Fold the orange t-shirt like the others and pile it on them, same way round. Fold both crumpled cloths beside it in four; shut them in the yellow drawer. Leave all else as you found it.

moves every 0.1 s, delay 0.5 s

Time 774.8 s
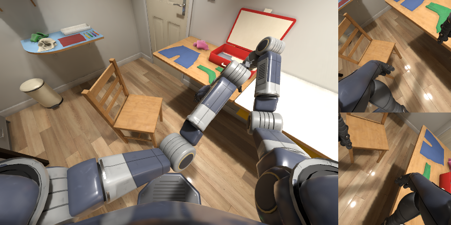C555 R585612373517596479439527575096t515488623i522606624m504606625r487607622l472602604e585593301 L549612344530595491561474425096t515512623i522395624m504394625r487393621l472395602e504593276 E500554

B541526563
B544528569
B547530574
B549532577
B549532577
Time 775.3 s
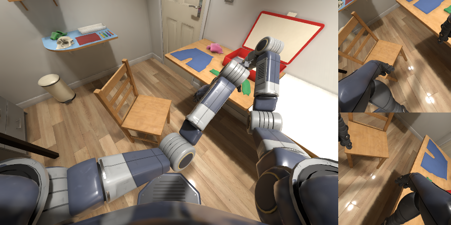C555 R583612374516597479439526575096t515488623i522606624m504606625r487607622l472602604e582592302 L548612345529595491561475425096t515512623i522395624m504394625r487393621l472395602e502593277 E500554

B548532576
R499498497501500500500 B546530573
B544528568
B540525562
B535522554
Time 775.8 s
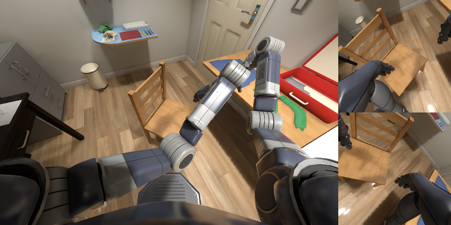C555 R583612374516596479439526575096t515488623i522606624m504606625r487607622l472602604e583592301 L548612344529595491561474425096t515512623i522395624m504394625r487393621l472395602e502593276 E500554

B529517545
B522513535
B515509523
B507505511
hold
